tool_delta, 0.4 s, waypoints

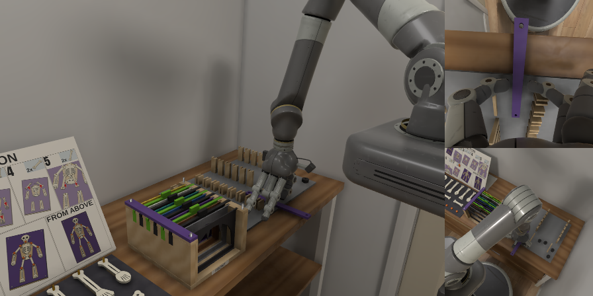R 192 533 982, 1 100 0, -63 0 -78, 32, tips 0 -29 158, 30 124 157, 0 26 160, -30 124 158. Base. Camera 559, 1 35 94, 100 -4 0

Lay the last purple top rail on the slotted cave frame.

R499500515500500500499t500500500i500499501m500500500r500501499 B500500500
